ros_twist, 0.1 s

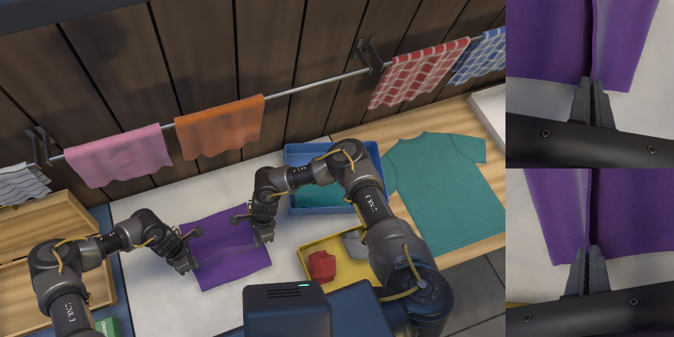R 383 -96 51, -26 18 -95, 96 4 -26, 3. L 380 120 52, -24 -23 -94, -97 -4 26, 3. Camera 110 24 1284, 39 -14 -91, -33 -94 0

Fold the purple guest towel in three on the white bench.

right_twist: {linear: {x: 0.034, y: -0.001, z: -0.056}, angular: {x: -0.04, y: 0.18, z: 0.01}}
right_gripper: {position: 0.000}
left_twist: {linear: {x: 0.032, y: 0.004, z: -0.051}, angular: {x: 0.04, y: 0.18, z: -0.01}}
left_gripper: {position: 0.000}
